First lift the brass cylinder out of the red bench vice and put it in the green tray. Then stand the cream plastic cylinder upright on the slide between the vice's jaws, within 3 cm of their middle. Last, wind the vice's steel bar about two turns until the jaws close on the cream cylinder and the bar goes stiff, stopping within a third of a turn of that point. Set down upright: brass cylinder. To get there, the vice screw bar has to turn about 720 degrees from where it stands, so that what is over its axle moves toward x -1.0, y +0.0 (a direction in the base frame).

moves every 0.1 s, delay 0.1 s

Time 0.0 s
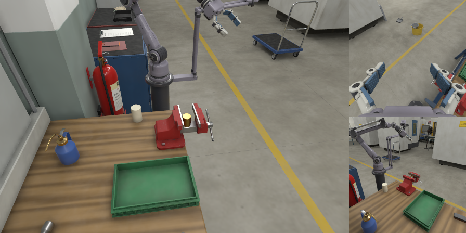C540 R562576485569559457440512421106

hold
R498503497501503500500
R495508493502508500500
R490515488503515500500
R486521483504522501500
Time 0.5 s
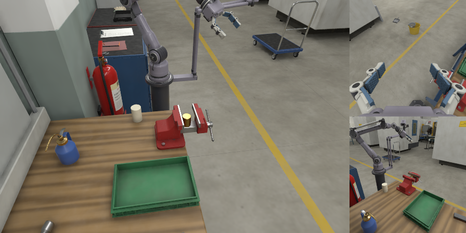C540 R559580482563560451431514429106

R483524480505527501500
R482525479505528500500
R482526479505528500500
R482526479506528500500
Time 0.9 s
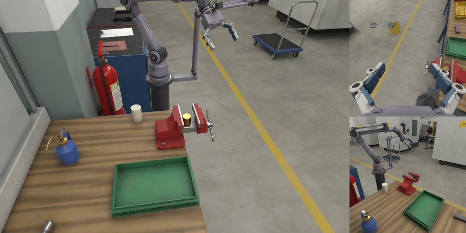C540 R552591472538565434408518464106

R481526479506529500500
R481527479506529501500
R482526480506528501500
R482526480506528501500
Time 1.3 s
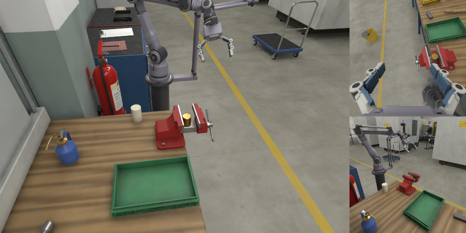C540 R544603463508571430402519507106

R482526480506528501500
R482527481505528501500
R482527481505528501500
R482526481506528500500
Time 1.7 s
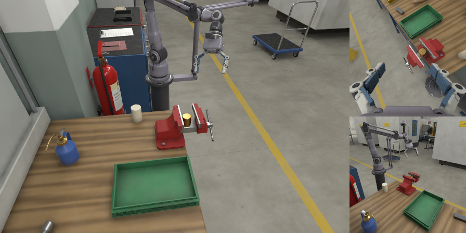C540 R535615454479576439414515549106

R483525482506528500500
R483526482506528501500
R483526481506528501500
R483526481506527500500
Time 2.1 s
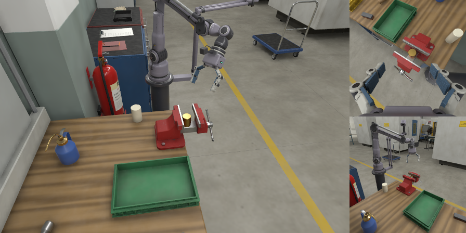C540 R528627446456581461443509582106

R483525482506527500500
R484524483505526501500
R488520486504521501500
R492514490503515500500
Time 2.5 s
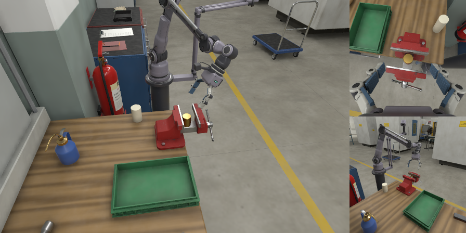C540 R521638438445583486478502597106

R495507495502508500500
R498503498501503500500
hold
hold
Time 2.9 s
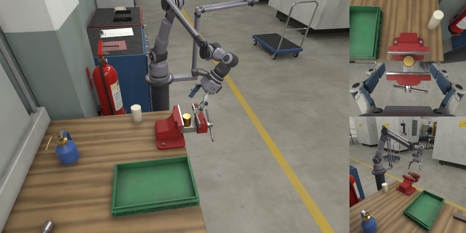C540 R520640437445583492485500599106

hold
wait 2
R501508501500500500460
R502517502500500500460
R501527502500499500463
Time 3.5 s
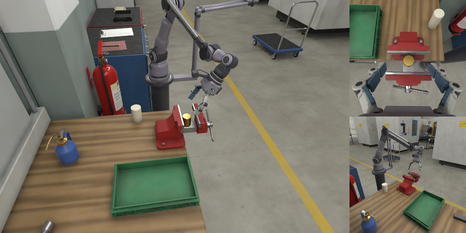C540 R520643438445583492485500599082

R499535502
R493533501
R488526499
R488517498
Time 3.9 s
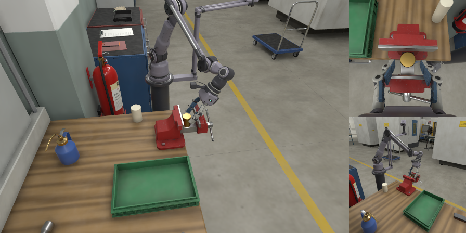C540 R517657438445583491484500599065

R492510499
R496505499
hold
hold
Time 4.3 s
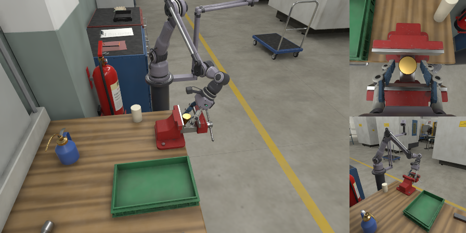C540 R515660437445583492484500599065

R501500500500500500460
R501500500500500500460
R500500500500500500460
R500500500500500500460
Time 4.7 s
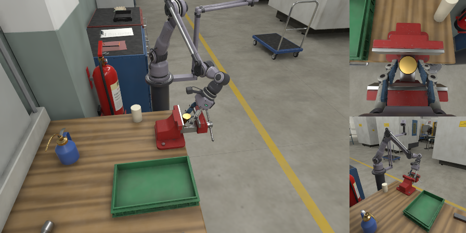C540 R515660437445583492484500599039

R499500500499500500490
R499500500499500500490
R500498500500500500490
R500490500
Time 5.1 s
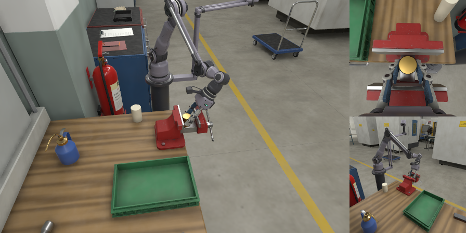C540 R515660438445583491484500599039

R501479500
R502466500
R503457501
R502462501
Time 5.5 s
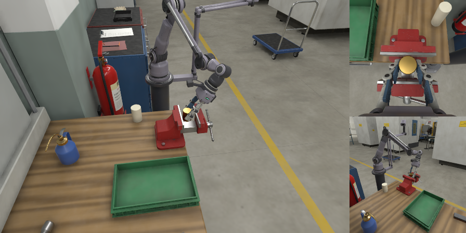C540 R516647438445583492484500599039

R501474501
R500487500
hold
hold
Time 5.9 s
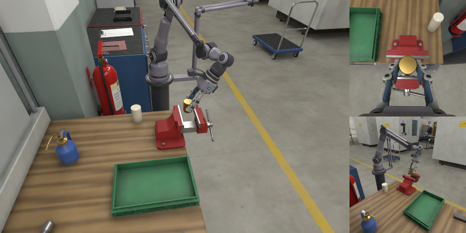C540 R516640438445583491484500599039

hold
R497499492500497500500
R494499483500492500500
R489498473500488500500
R486498465500484500500
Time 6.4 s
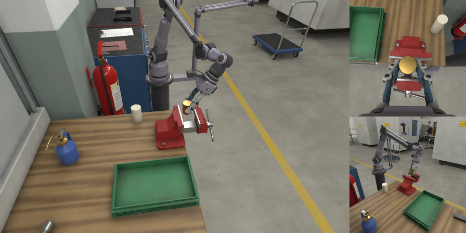C540 R514640433446583487477500597039

R484499461500482500500
R484499461499482501500
R484498460499482501500
R485499459500481500500
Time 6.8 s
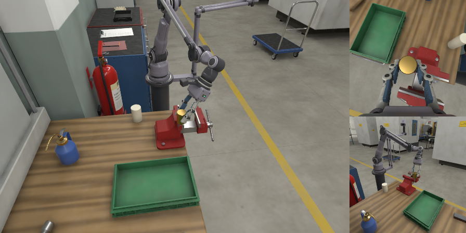C540 R507640415451583473452500588039

R484500459500481500500
R484500459499481500500
R484504460499481500500
R485509460500481500500
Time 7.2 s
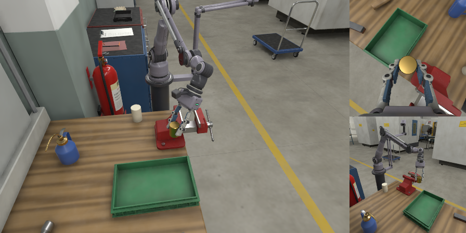C540 R500641397461583461429500570039

R485514460500481500500
R485520460499482500500
R485526461499482500500
R486532464500483500500
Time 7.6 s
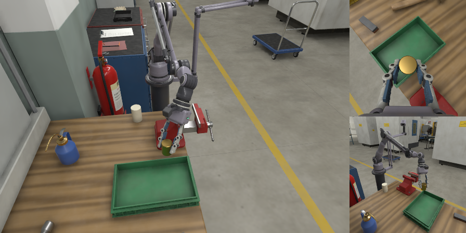C540 R493649379473583451412500548039

R490538473500487500500
R495541483499492500500
R498538492499496500500
R499531497
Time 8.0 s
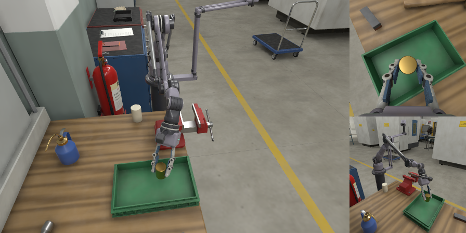C540 R489666369481583447405500533039

R500520500
R500511500
R500504501
R500500501
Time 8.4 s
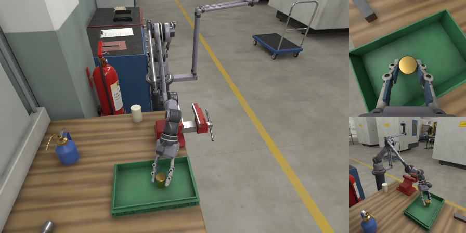C540 R489674368482583447405500532039

hold
hold
R500501500500500500526
hold
hold
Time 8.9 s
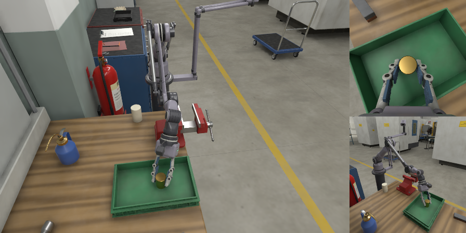C540 R489674369482583447405500532048

hold
hold
hold
R501495501
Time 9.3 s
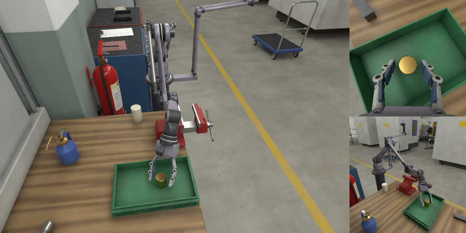C540 R488674369482583447405500532065

R502486504
R501477511501500500514
R499468520
R496469531500501500500
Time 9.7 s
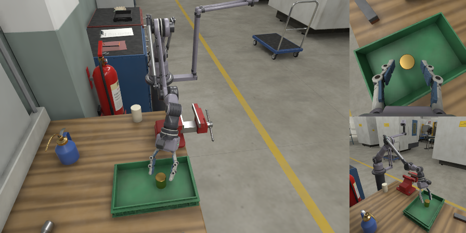C540 R489664373482583447405500532079

R490480541500502499500
R486489547501502499500
R485492549501503500500
R485493549501503500500
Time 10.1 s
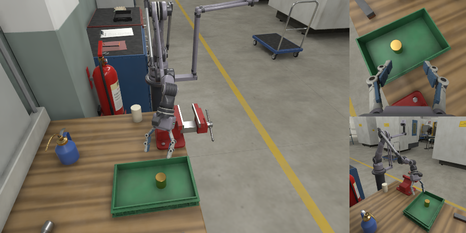C540 R483658393481583448407500536079

R485493549501503500500
R485492549501503500500
R485492549502503500500
R485493549
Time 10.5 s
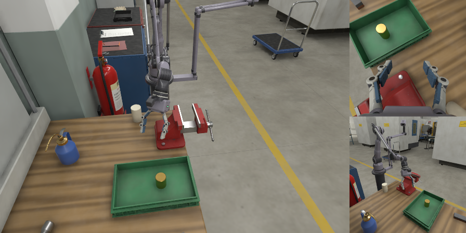C540 R477654415479584450408500539079

R485493549501502499500
R485493550501503499500
R485493549502503500500
R485493548502503500500
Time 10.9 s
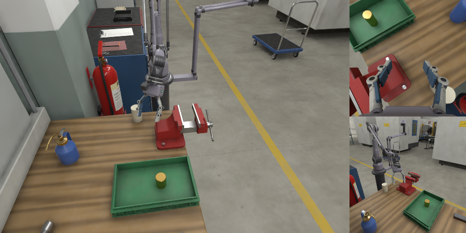C540 R470650437478585452410501543079

R485492549501503500500
R485493549501503500500
R486494546501503500500
R486495544501503500500
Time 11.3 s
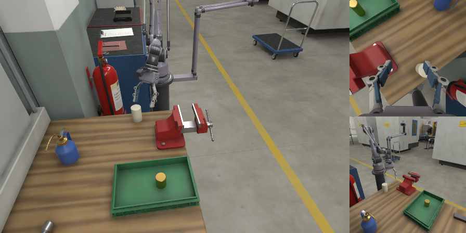C540 R463647458477586455411500546079

R485497544501502500500
R485502537501502500500
R488509520
R492511506
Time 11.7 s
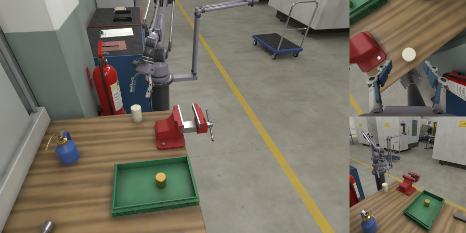C540 R457648473476587456413501549079

R496506501
hold
hold
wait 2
R499507493
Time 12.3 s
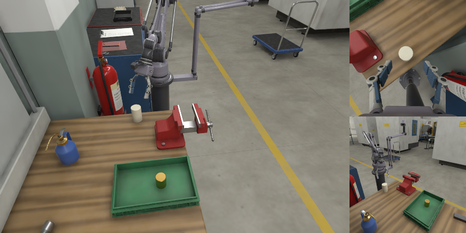C540 R456649473476587456413500549079

R497514485
R495519482
R494523484
R495521488
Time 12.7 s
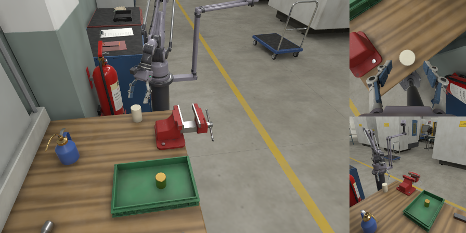C540 R455656467475586456413500549079

R496515492
R498508497
hold
R500500500
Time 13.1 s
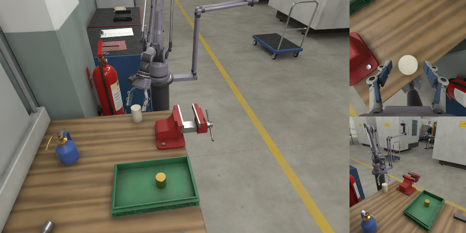C540 R453662464476586456413500549079

R500500500500500500460
R500500500500500500460
R500500500500500500460
R500500500500500500460
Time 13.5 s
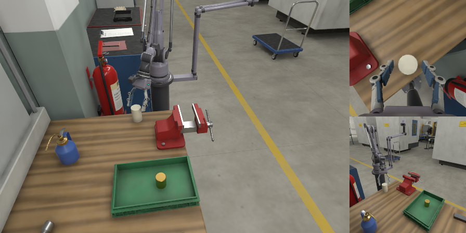C540 R453662464475586456413500549051

R500500500500500500490
R500495500500500500490
R501487500500500500490
R503477498
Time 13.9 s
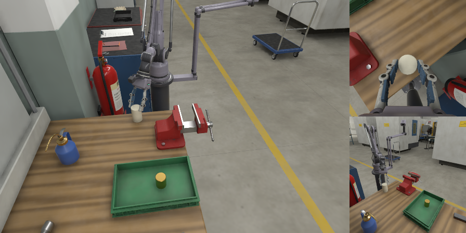C540 R453660464476587456413500549049

R507468496
R509464495
R509464495
R507470496
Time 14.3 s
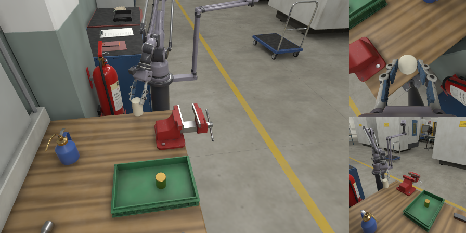C540 R456646463475587457413500549049

R505480497
R503490498
hold
hold
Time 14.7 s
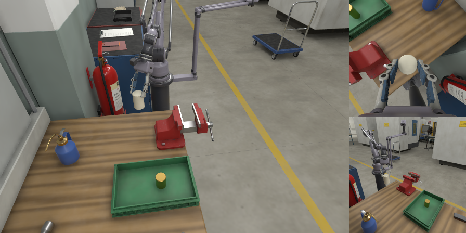C540 R458639462475587456413500549049

R506493498500499500500
R514484494500496500500
R525476490500493500500
R533471486500491500500
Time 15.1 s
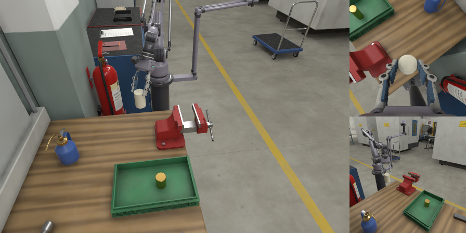C540 R463634460477587455411500545049

R539471484500488500500
R543477482500487499500
R548486481500486499500
R550494480500486499500
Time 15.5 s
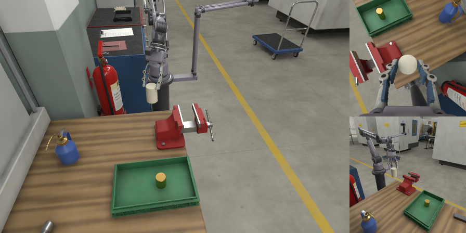C540 R481623453485587452404500529049

R550499480499485499500
R550501480499486500500
R549503480500489500500
R545505481500493499500
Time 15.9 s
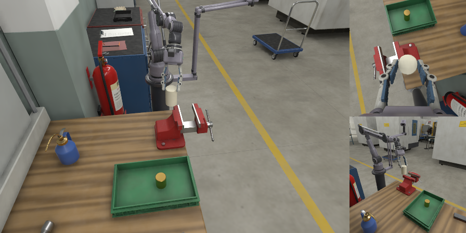C540 R503623444495586450400499509049

R534506486500497499500
R522504491
R510502496
R503501499
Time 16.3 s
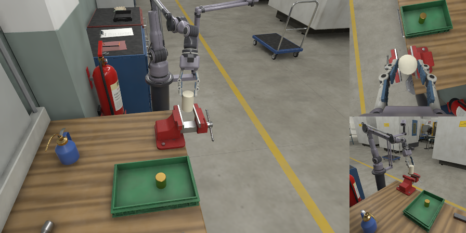C540 R516625439497587450400500505049

hold
hold
hold
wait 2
R500509500
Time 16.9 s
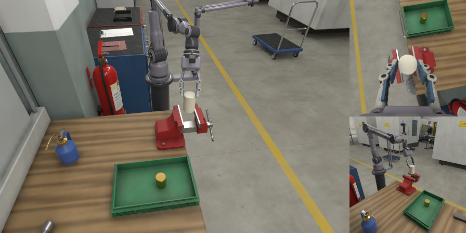C540 R516625439498587450400500505049

R500520500
R500528501
R500533501
R500532500
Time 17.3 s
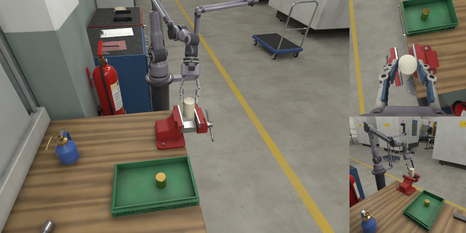C540 R516637439498586450400500505049

R500527500
R500519500
R500511500
R500505501
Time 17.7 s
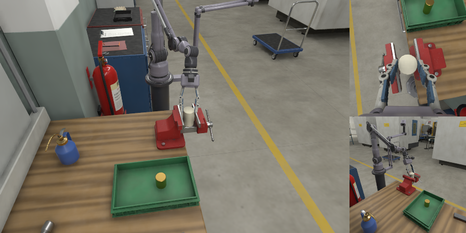C540 R516646439498586450400500505049

hold
hold
R500500500500500500517
hold
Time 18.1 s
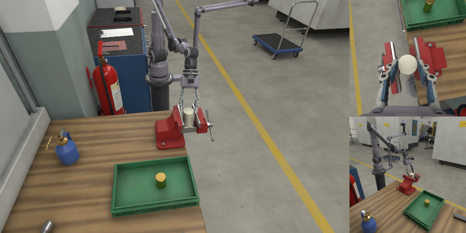C540 R516647439498586450400500505055

hold
hold
R500495500
R500487501
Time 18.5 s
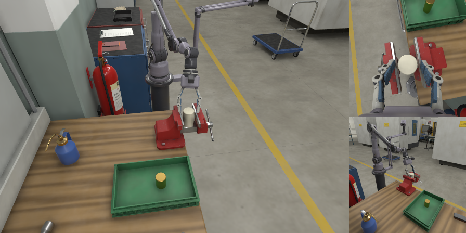C540 R516646439498586450400500505066

R502479502500500501500
R507472504499500504500
R513476505497501509500
R519488505496501514500
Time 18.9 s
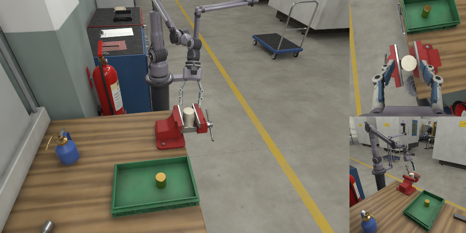C540 R519636441491585448400493505066

R524497504495501516460
R525499504495502516460
R524499505495502516460
R525499505495502516460
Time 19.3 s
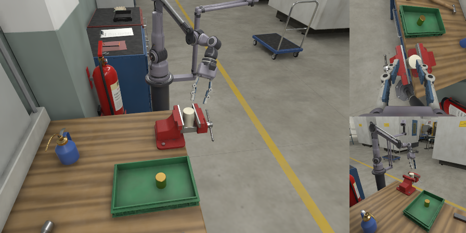C540 R530635443470576443405470509022

R525500505496502516478
R525503505496502517500
R525507505495502516500
R525512505495502516500
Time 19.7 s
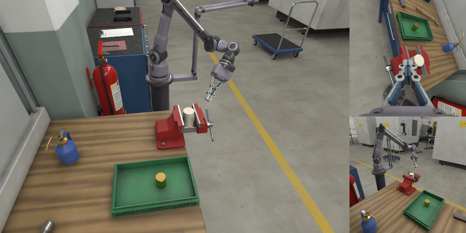C540 R541636445451562438416448515000

R524518505496502516500
R525524505496502516500
R523531505496502515500
R517536504497501512500
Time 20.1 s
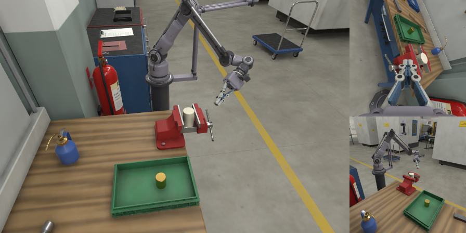C540 R551647448436544436431431521000

R510534503498501508500
R503526501499501504500
R500515500
R499506500
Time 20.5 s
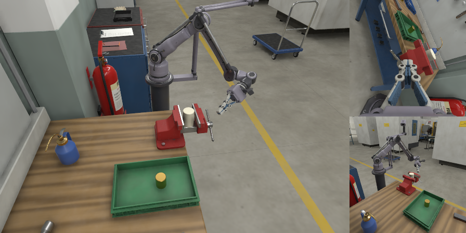C540 R553658448433537436437426524000

hold
hold
hold
hold
R492500499
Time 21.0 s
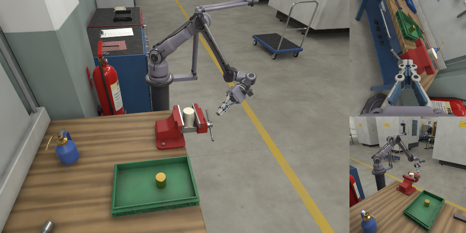C540 R553658448433537436437426523000

R484500499
R480501500
R481502502
R485504506
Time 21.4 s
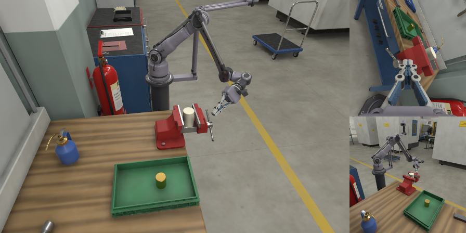C540 R546659448433537436437426523000

R489507511
R494511516
R496516518
R497525517
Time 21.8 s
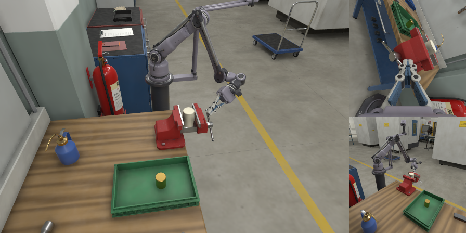C540 R542663454433537435437426524000

R497533515
R499538504
R501540492
R503536478
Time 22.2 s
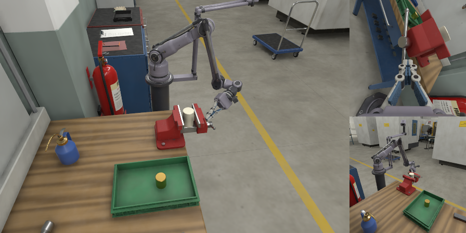C540 R542678456433536436437426524000

R504530467
R504519458
R504508452502499499500
R504493453
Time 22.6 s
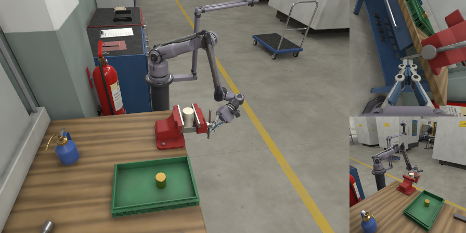C540 R544687440433537436437426523000

R505481458501499500500
R505470467
R502462477
R499459493
